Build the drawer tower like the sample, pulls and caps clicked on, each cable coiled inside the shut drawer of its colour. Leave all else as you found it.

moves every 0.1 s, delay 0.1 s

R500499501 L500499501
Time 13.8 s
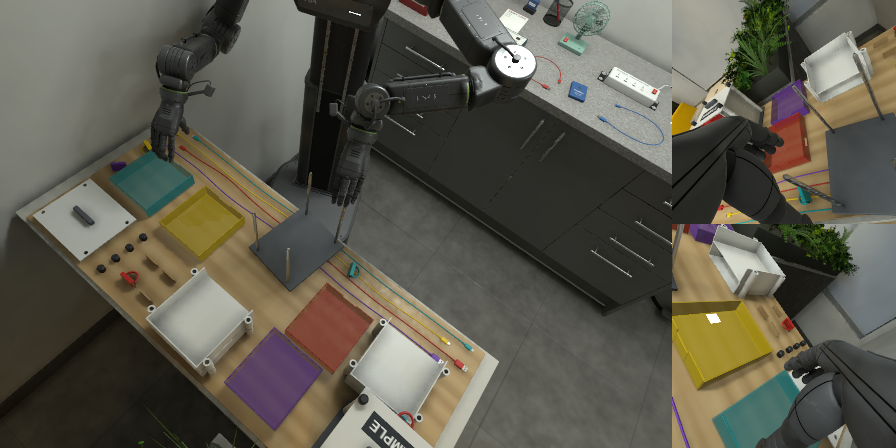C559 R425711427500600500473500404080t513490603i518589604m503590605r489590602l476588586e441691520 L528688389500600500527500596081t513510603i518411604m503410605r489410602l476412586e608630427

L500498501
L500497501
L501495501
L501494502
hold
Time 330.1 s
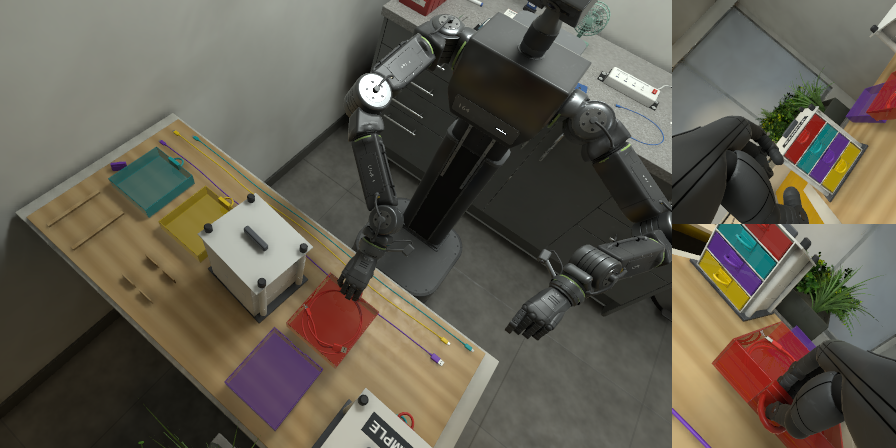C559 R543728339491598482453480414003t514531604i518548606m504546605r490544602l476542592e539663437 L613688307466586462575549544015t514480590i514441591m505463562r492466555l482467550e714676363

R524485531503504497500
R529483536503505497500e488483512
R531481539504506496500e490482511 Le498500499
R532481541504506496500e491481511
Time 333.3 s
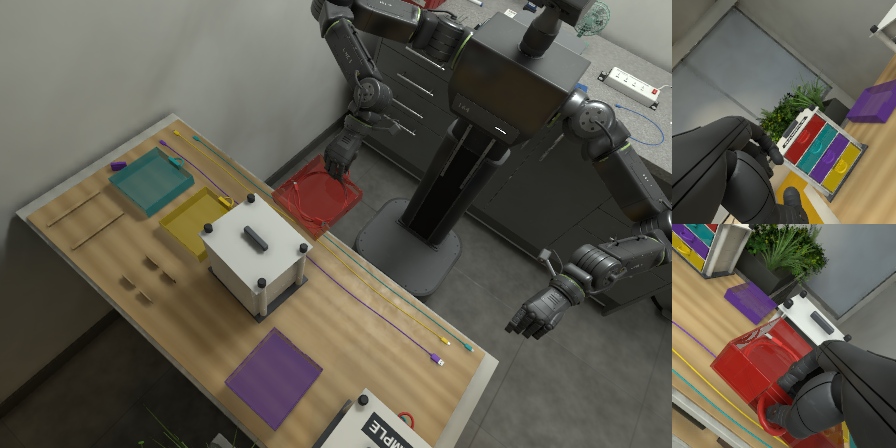C559 R529696402500600493439495421004t513530604i518547606m504546605r490545602l477542592e517642495 L613688307466586462575549544015t514480590i514441591m505463562r492466555l482467550e714675363

R498499499501502498500
R496498497501503498500
R495498496501502498500
R493498495501502499500
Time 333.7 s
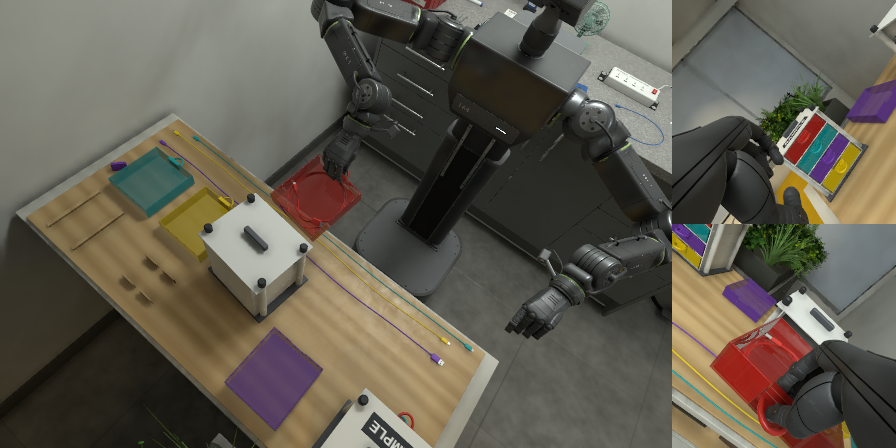C559 R528696401502600495437497422004t513530604i518547606m504546605r490545602l477542592e517642494 L613688307466586462575549544015t514480590i514441591m505463562r492466555l482467550e714675363

R493499494
R493499494
R495499495
R496499497
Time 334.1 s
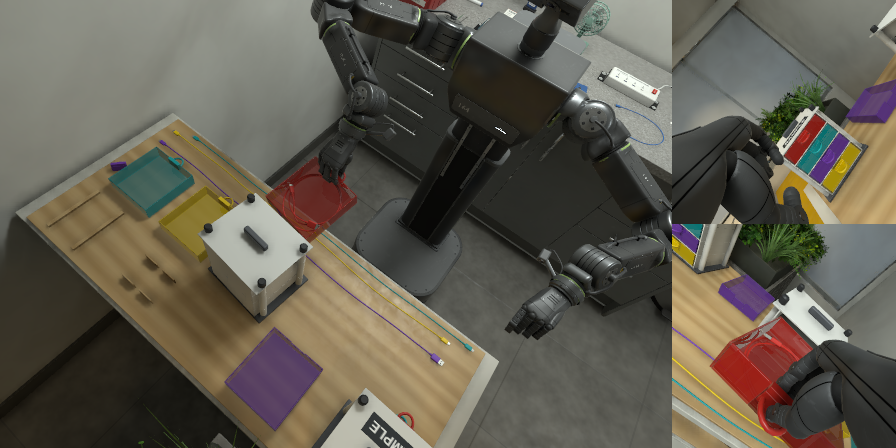C559 R526696399504600496436499423004t513530604i518547606m504546605r490545602l477542592e517642491 L613688307466586462575549544015t514480590i514441591m505463562r492466555l482467550e714675363

hold
R499499500
hold
hold
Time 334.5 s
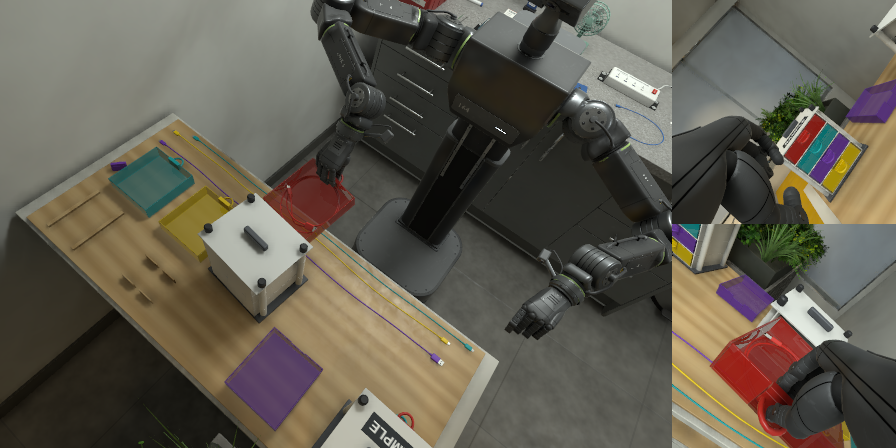C559 R525696398504600496436499423004t513530604i518547606m504546605r490545602l477542592e517642491 L613688307466586462575549544015t514480590i514441591m505463562r492466555l482467550e714675363

hold
R501498501
R501498500500499500500
R502498499
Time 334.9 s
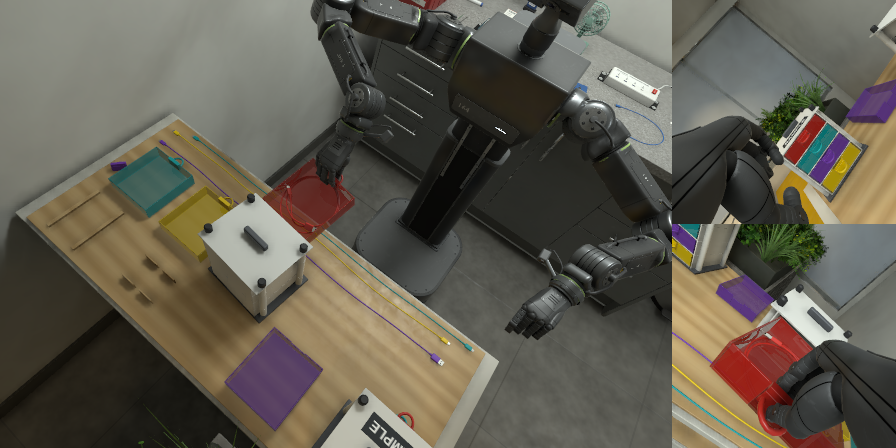C559 R525696397504600496436499423004t513530604i518547606m504546605r490545602l477542592e517642491 L613688307466586462575549544015t514480590i514441591m505463562r492466555l482467550e714675363

R501498499500498500500
R500498499499497500500
R499498500499496501500
R497499502498495502500
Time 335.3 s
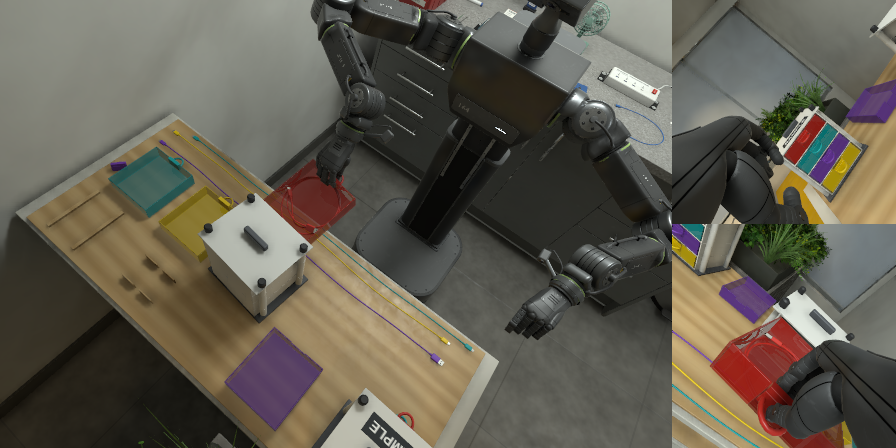C559 R525696397504600496438499422004t513530604i518547606m504546605r490545602l477542592e517642490 L613688307466586462575549544015t514480590i514441591m505463562r492466555l482467550e714675363

R496499503498494502500
R496500504496494503500
R496502504495496504500
R498505503494498506500
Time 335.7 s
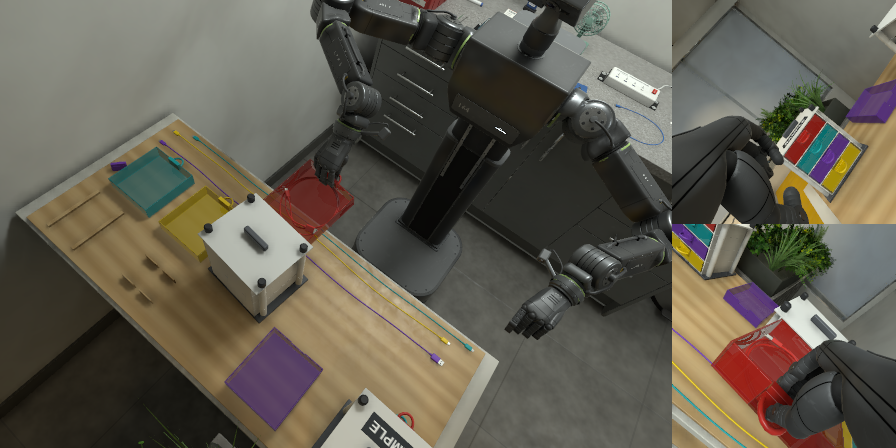C559 R523696397502600494443496418003t513530604i518547606m504546605r490544602l478542592e517643492 L613688307466586462575549544015t514480590i514441591m505463562r492466555l482467550e714675363

R499507502493499506500
R500509501493499506500e499507504
R499510500493500506500e499507502
R499510499494501506500e499506499
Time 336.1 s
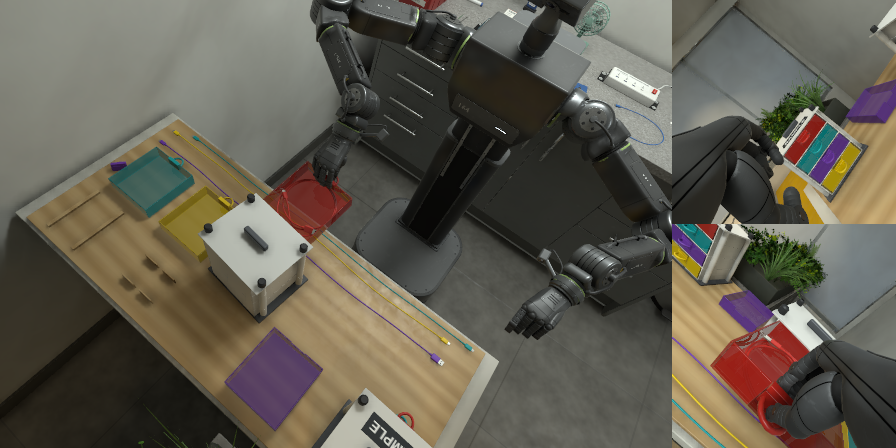C559 R522699397496599487445487418004t513530604i518547606m504546605r490544602l477542592e517646495 L613688307466586462575549544015t514480590i514441591m505463562r492466555l482467550e714675363

R497509497494501505500
R496508496495501504500t500530485l500499499
R496506496
R497503498498501502500
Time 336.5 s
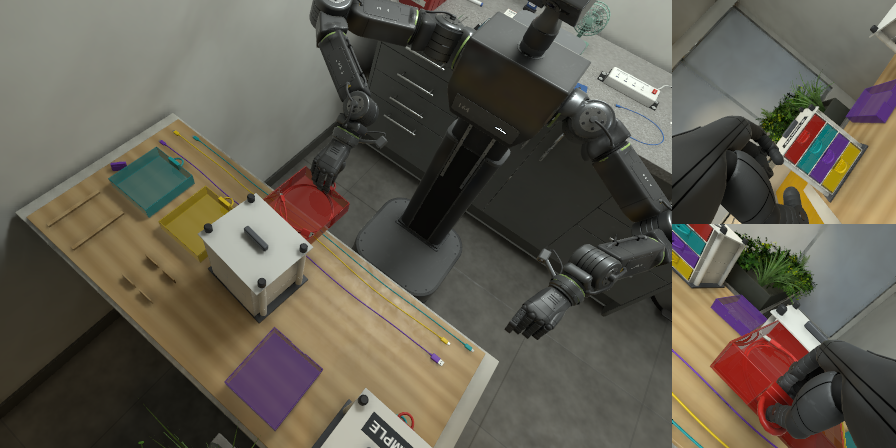C559 R521702396490598480445478419004t513530604i518547606m504546605r490544602l477542592e516648495 L613688307466586462575549544015t514480590i514441591m505463562r492466555l482467550e714675363

R497501499
R499500500
R500499501499500501500
hold
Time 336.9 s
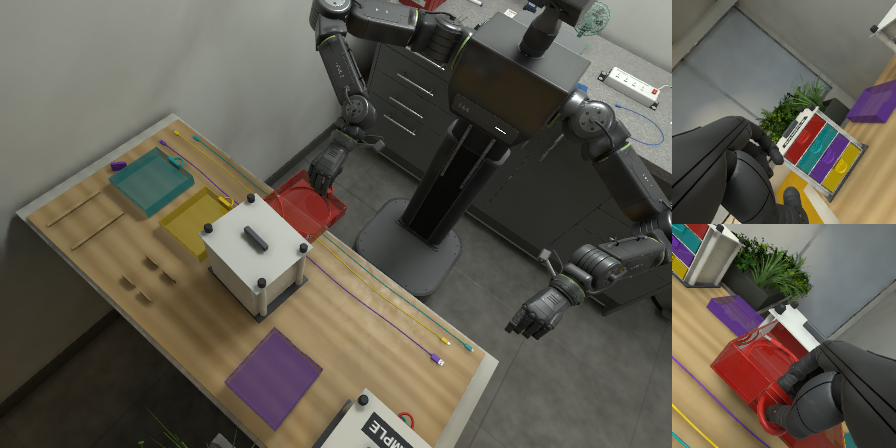C559 R520704395489597479445476420004t513530604i518547606m504546605r490544602l477542591e516649494 L613688307466586462575549544015t514480590i514441591m505463562r492466555l482467550e714675363

R500499501
hold
hold
R499499500
R498500498
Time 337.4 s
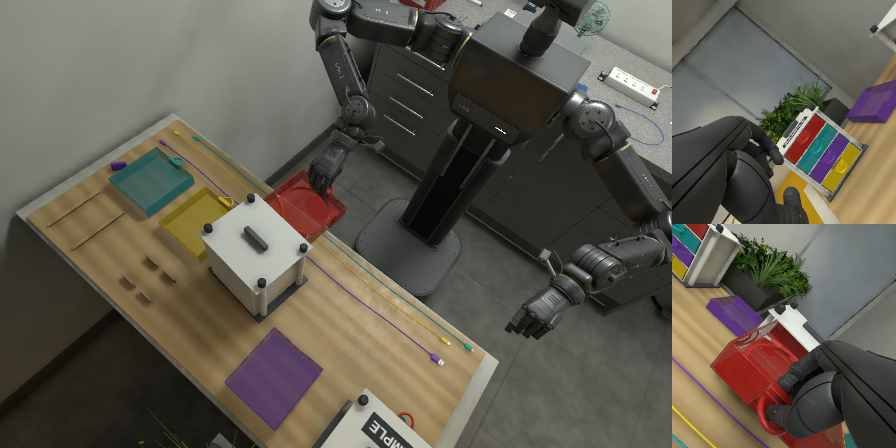C559 R520704395488597479445476420004t513530604i518547606m504546605r490544602l477542591e516649494 L613688307466586462575549544015t514480590i514441591m505463562r492466555l482467550e714675363

R494500495
R490501491
R485501486
R482501482
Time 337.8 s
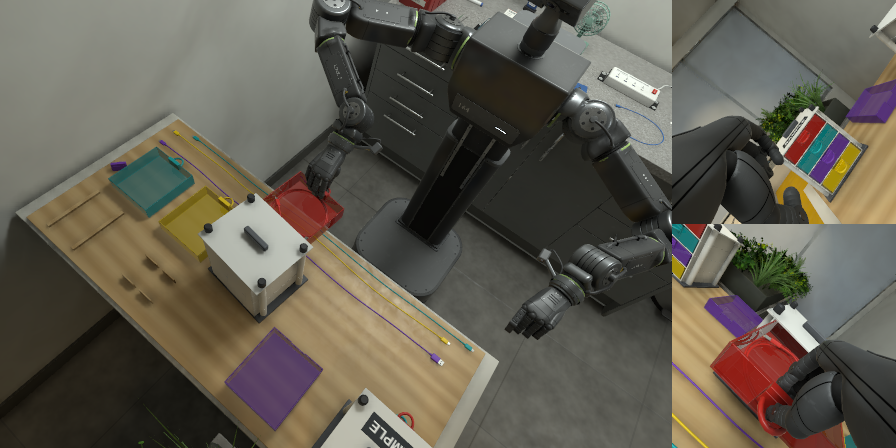C559 R518704393488597479445476420004t513530604i518547606m504546605r490544602l477542591e516649492 L613688307466586462575549544015t514480590i514441591m505463562r492466555l482467550e714675363

R480500480
R479499479e502496478
R481498482e502496480
R485498485
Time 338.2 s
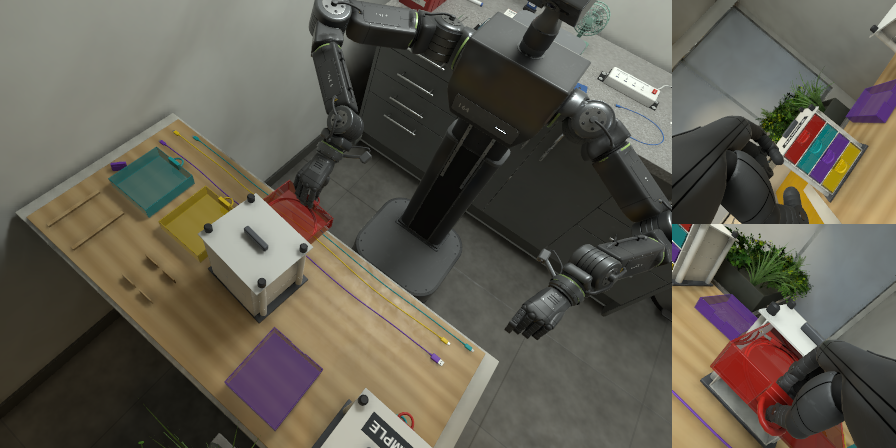C559 R511705385489597479445476420004t513530604i518547606m504546605r490544602l477542591e516649487 L613688307466586462575549544015t514480590i514441591m505463562r492466555l482467550e714675363

R490498490i497473484m500489493l501499500
R494499495500500500500t499524490i498479489m500491495r500497499l501500500
R497499498t499508497i499493497m500497498r500499500
Rt500499500i500501500m500501500r500501500l500501500
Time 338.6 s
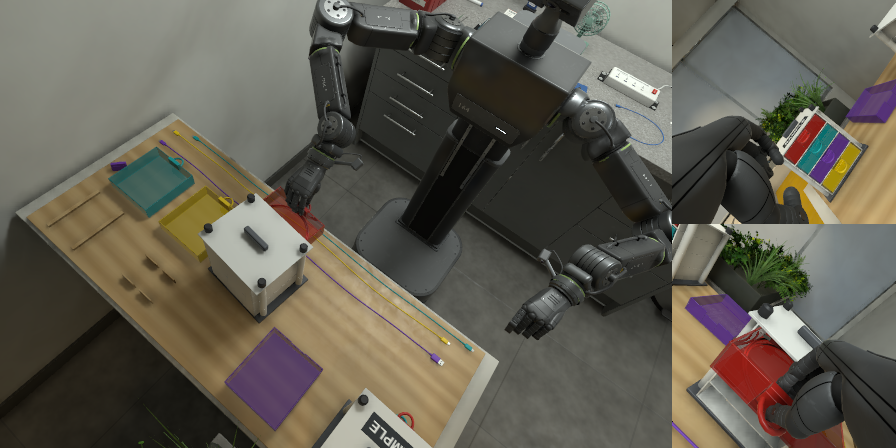C559 R506705381489597479445477420004t513529604i518547606m505546605r490544602l477542591e517648482 L613688307466586462575549544015t514480590i514441591m505463562r492466555l482467550e714675363

Ri501501500m500501500r500501500l499502500
Rt500499500i501502500m500502500r500502500
Rt500498500i500502500m500502500r500503500l500503500
Rt500496500i500506500m500506500r500507500l499506500
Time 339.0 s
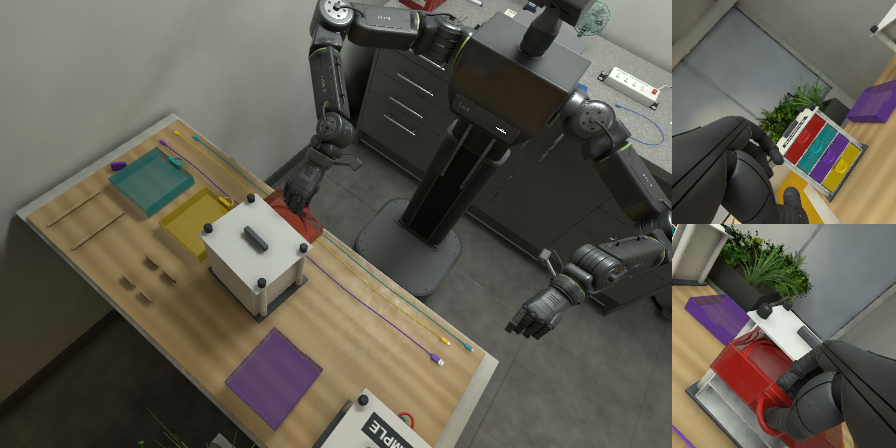C559 R506705380489597479445476420009t514527604i519550606m505548605r490546602l477544591e517648482 L613688307466586462575549544015t514480590i514441591m505463562r492466555l482467550e714675363

Rt499496500i499505500m499505500r500507500l500510500
Ri499503499m499504500
Ri500500499l500506500
Rt499498500l500503500
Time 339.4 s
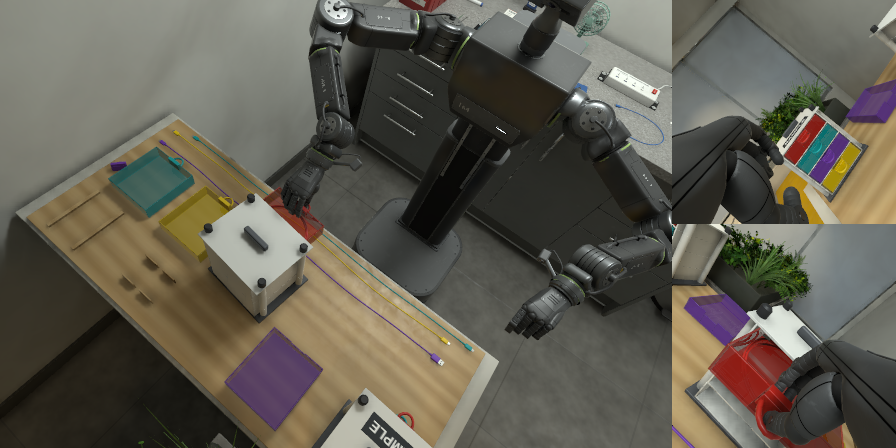C559 R506705380489597479445476420017t513524604i518554605m504553605r490553602l476553591e517648482 L613688307466586462575549544015t514480590i514441591m505463562r492466555l482467550e714675363

R501496501
R501492501l501501500
R501488501
R500485502t500502500
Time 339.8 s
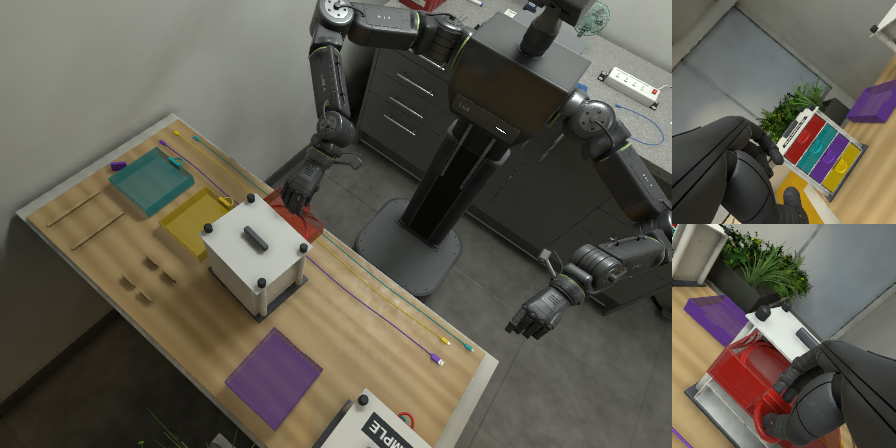C559 R506703380488597479445476420018t512523604i518554605m504554605r490554602l477555591e517648482 L613688307466586462575549544015t514480590i514441591m505463562r492466555l482467550e714675363

R500485501
R500487501
R501492501
hold
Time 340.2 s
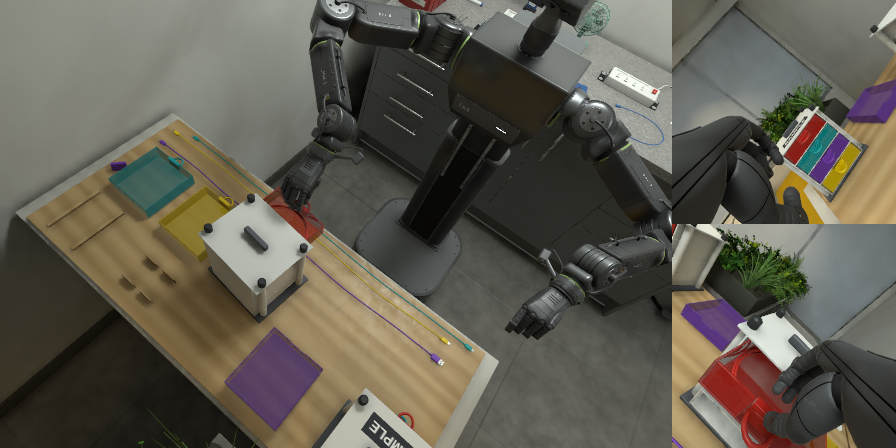C559 R506698380488597479445476420016t512525604i518554605m504554605r490554602l477556591e517646483 L613688307466586462575549544015t514480590i514441591m505463562r492466555l482467550e714675363

hold
hold
R503500504499501501500
R506501508497502503500
R512503515494505506500
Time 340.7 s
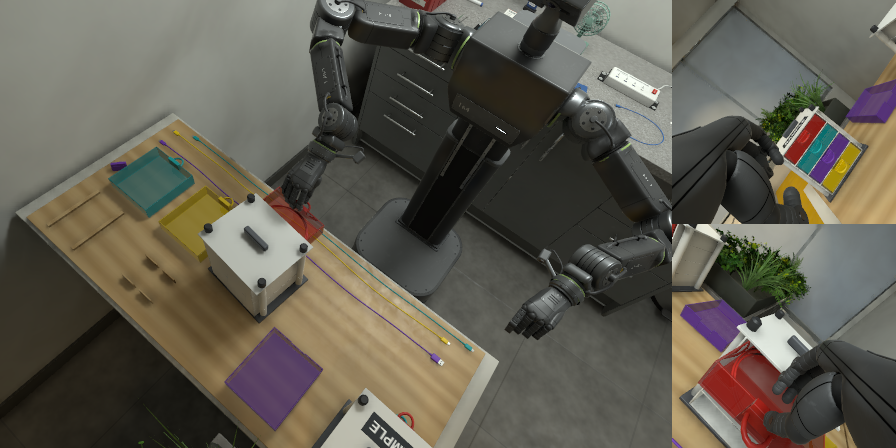C559 R507698381487597478444475421016t512525604i518554605m504554605r490554602l477556591e517646484 L613688307466586462575549544015t514480590i514441591m505463562r492466555l482467550e714675363

R518505521491507508500
R523508526489508510500e498515515
R525510527488509511500
R522514523490508509500
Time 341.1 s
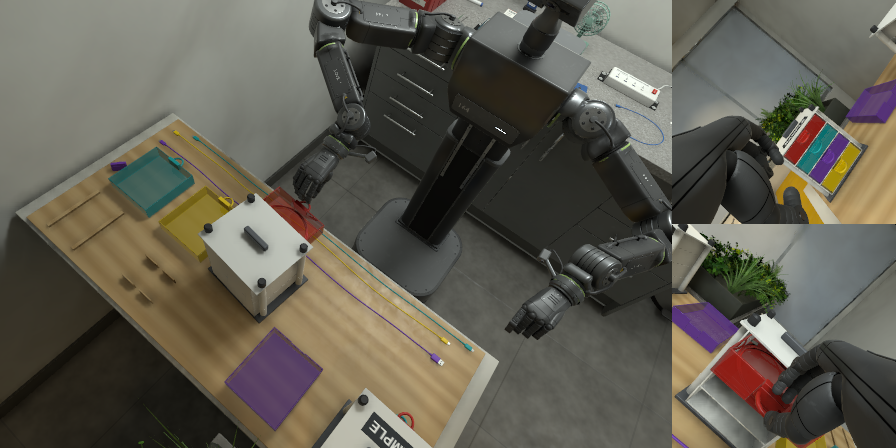C559 R512700388476592470441461429016t512525604i518554605m504554605r490554602l477556591e516650488 L613688307466586462575549544015t514480590i514441591m505463562r492466555l482467550e714675363

R516517516492506507500
R505519506495503504500
R496518497
R488513488499501501500
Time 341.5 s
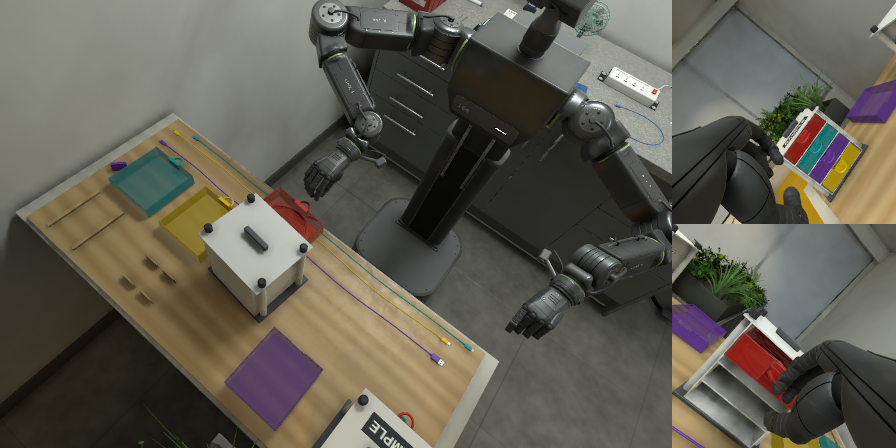C559 R516706392466587464440451437016t512525604i518554605m504554605r490554602l477556591e516656490 L613688307466586462575549544015t514480590i514441591m505463562r492466555l482467550e714676363

R483507483e501501484
R480502480
R479500479
R480500480
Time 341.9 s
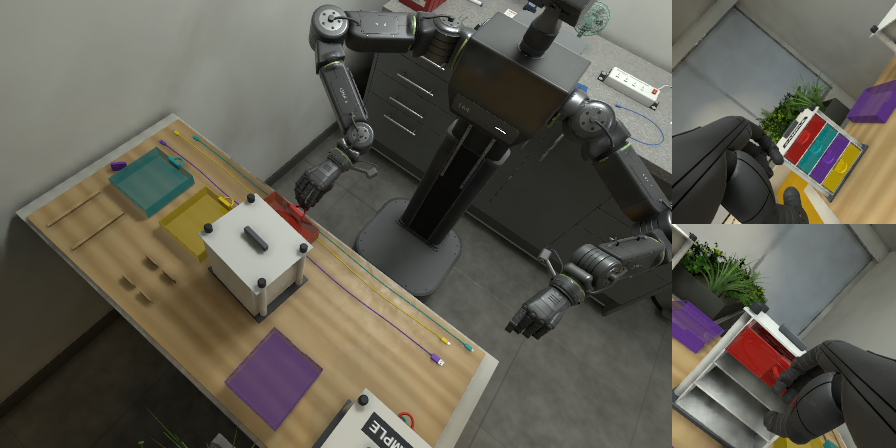C559 R510709386466587464440450437016t512525604i518554605m504553605r490554602l477556591e516657486 L613688307466586462575549544015t514480590i514441591m505463562r492466555l482467550e714675363

R483500483
R487501488
R491500492
R494499496
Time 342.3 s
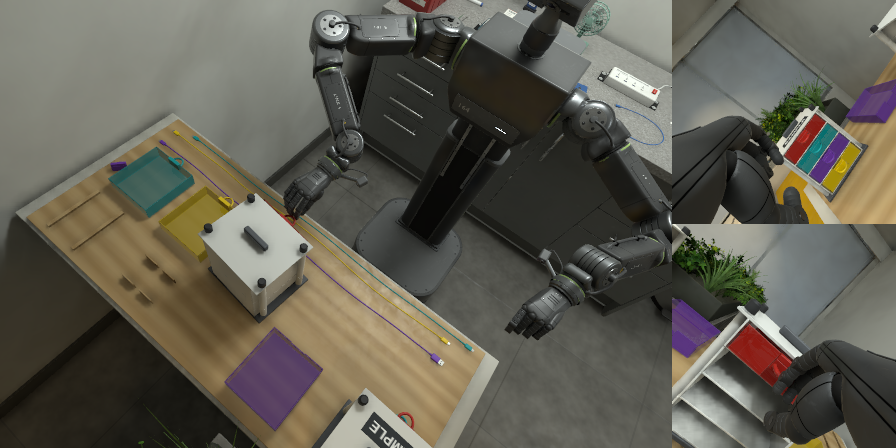C559 R505709380466587464440450437016t512525604i518554605m504553605r490554602l477556591e517658481 L613688307466586462575549544015t514480590i514441591m505463562r492466555l482467550e714675363

R497499498m499501500
hold
Ri499500500
hold
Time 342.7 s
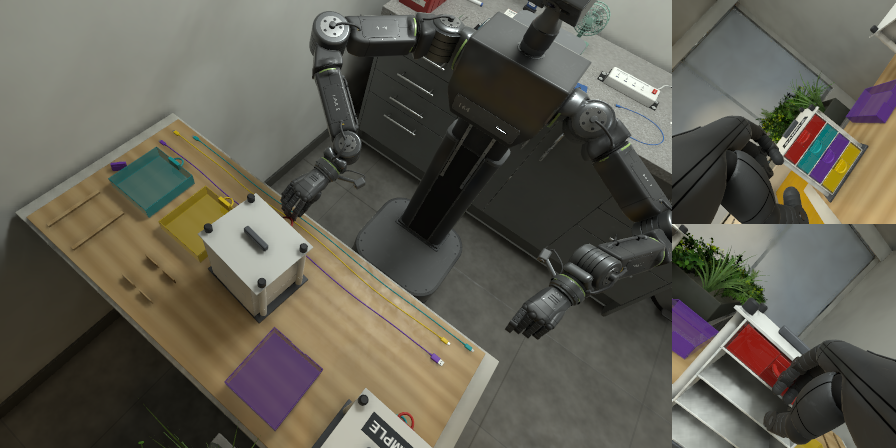C559 R503709379466587463440450437016t512525604i518553605m503553605r490554602l477556591e517658480 L614688307466586462575549544015t514480590i514441591m505463562r492466555l482467550e714675363

Rm500502501
Ri500501501
Rm501502501
R499500500
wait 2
Ri500502500
Rm500503500
hold
Rm500503501
R499500500i500503500
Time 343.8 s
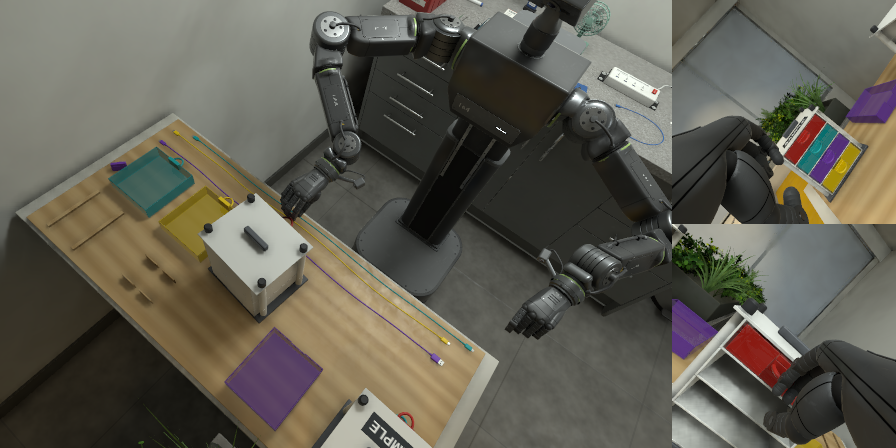C559 R503709379465586463440450438015t512525604i518552605m503553605r490554602l477556591e517658480 L614688307466586462575549544015t514480590i514441591m505463562r492466555l482467550e714675363

Ri500503501m500504502
R500500500
R502500502i500504501
R504500506e499497502
R504502513502499499500e498496509
R502503521504498497500t500499500r500502500l500502500e497496516
R491507529507497494500i500499500m500499499e497493525 Le500500500
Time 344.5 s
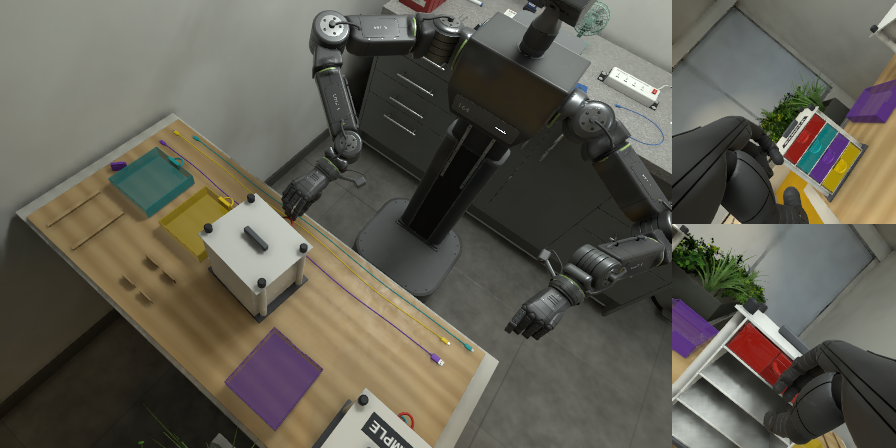C559 R504709380466587464440450437019t512525604i518556606m503556606r490554602l477556591e517657481 L613688307466586462575549544015t514480590i514441591m505463562r492466555l482467550e714675363

R477511535510496490500e498490530 Le499499499
R460517539514495487500e499488528
R449521540517494485500e500484520 Le497504499
R442522538518493485500e501487510
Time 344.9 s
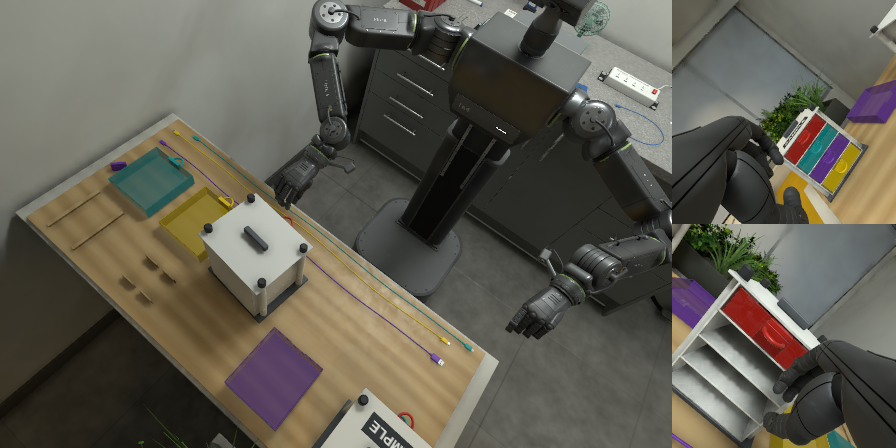C559 R498714391476593473439464429019t512524604i518555606m503555605r490556602l477557591e516655491 L614688307466586462575550544015t514480590i514441591m505463562r492466555l482467550e714674363

R441520534516494487500e500500500
R442517525512495490500
R445518517508496493500
R448517507505498496500
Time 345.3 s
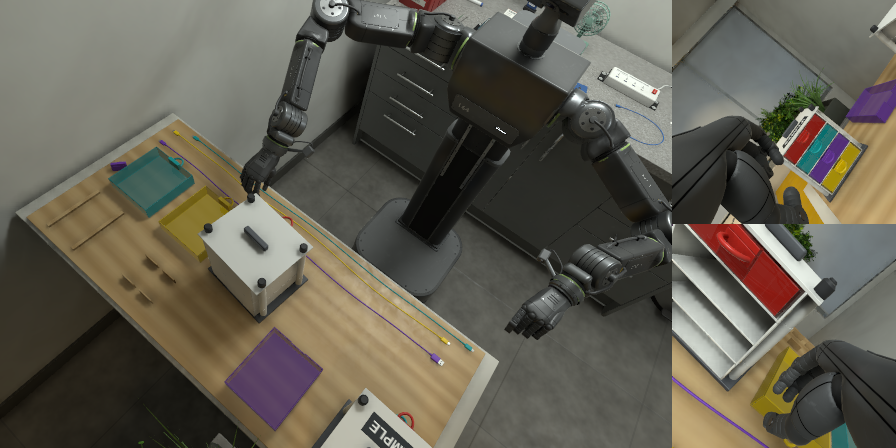C559 R475723404495600493441491420019t512524604i518555606m503555605r490556602l477557591e516654491 L613688307466586462575549544015t514480590i514441591m505463562r492466555l482467550e714676363

R452516501
R462514498
R472512497
R484508499
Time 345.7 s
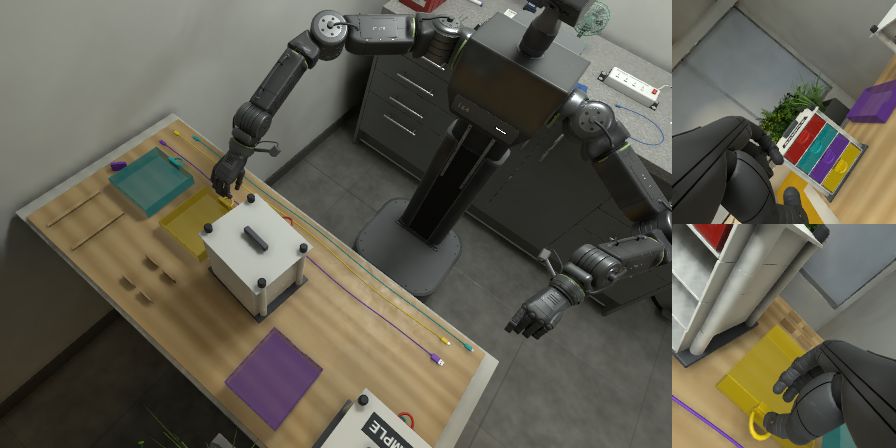C559 R458728405498600496442495419019t512524604i518555606m503555605r490556602l477557591e517663480 L613688307466586462575549544015t514480590i514441591m505463562r492466555l482467550e714676363

R493504500
hold
R501500500
hold
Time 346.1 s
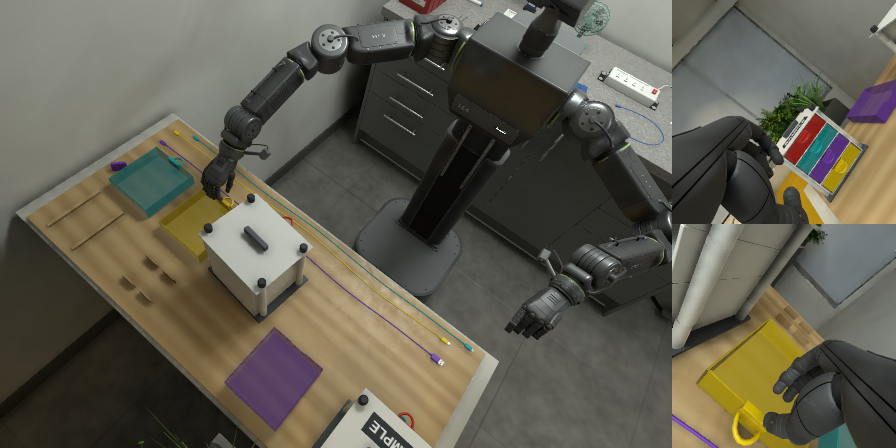C559 R455729404497600496442495419019t512524604i518555606m503555605r490556602l477557591e518665478 L613688307466586462575549544015t514480590i514441591m505463562r492466555l482467550e714676363

hold
hold
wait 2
R502499501
R503499501
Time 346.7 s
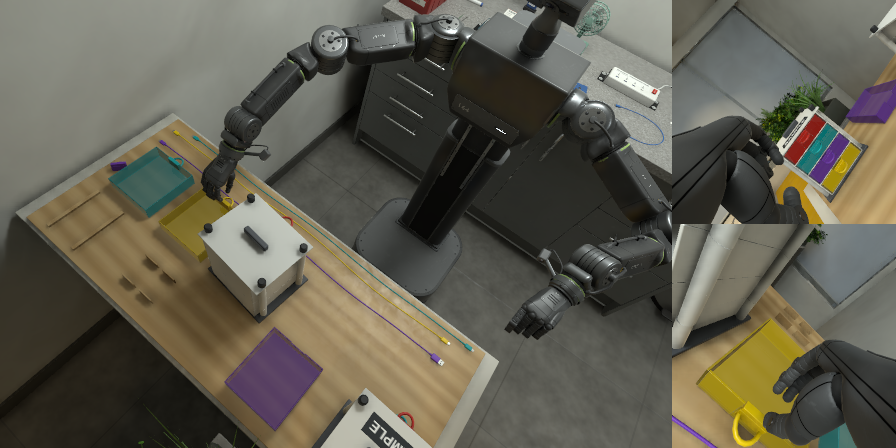C559 R455730404497600496442495419019t512524604i518555606m503555605r490556602l477557591e518665477 L613688307466586462575549544015t514480590i514441591m505463562r492466555l482467550e714676363

hold
hold
hold
R501503501
R500508501
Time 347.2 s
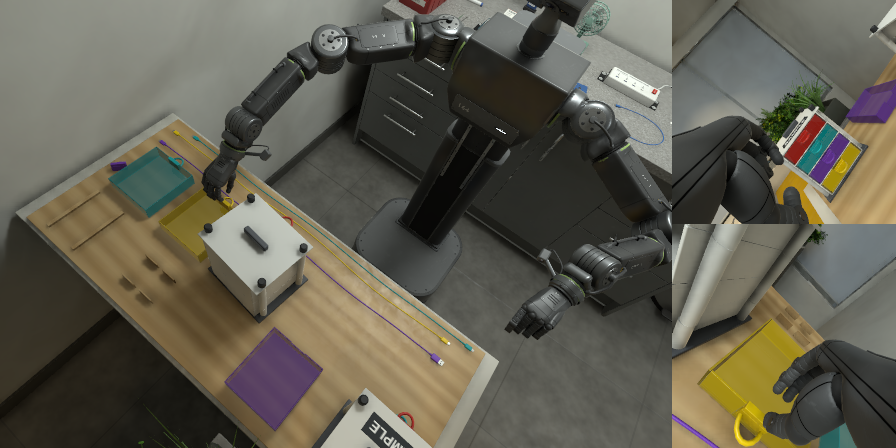C559 R455730404497600496442495419019t512524604i518555606m503555605r490556602l477557591e518665478 L613688307466586462575549544015t514480590i514441591m505463562r492466555l482467550e714676363

R500516500
R500522500
R501524501500501500500
R501522501
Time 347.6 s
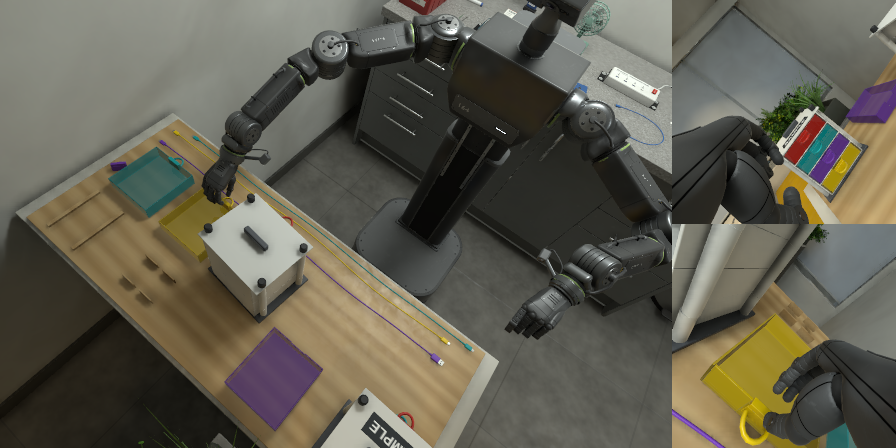C559 R455735404497600496442495419019t512524604i518555606m503555605r490556602l477557591e519669475 L613688307466586462575549544015t514480590i514441591m505463562r492466555l482467550e714676363

R501516501
R501510501
R502505501
hold
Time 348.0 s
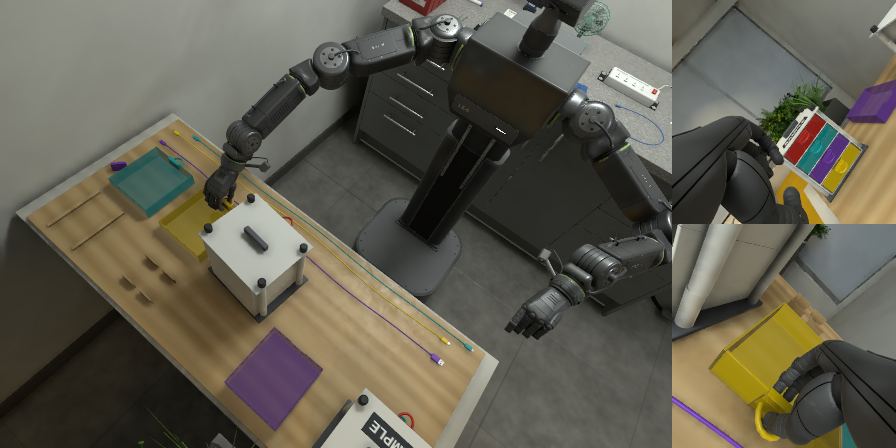C559 R454741404497600496441495419017t512525604i518555606m503555605r490556602l477557591e520674472 L613688307466586462575549544015t514480590i514441591m505463562r492466555l482467550e714676363

Rt501498501
Rt501500501i500496500m500497500r500497500l500498500
Rt501503501i500493500m500495500r500495500l500495500
Rt501504500m500495500r500495500
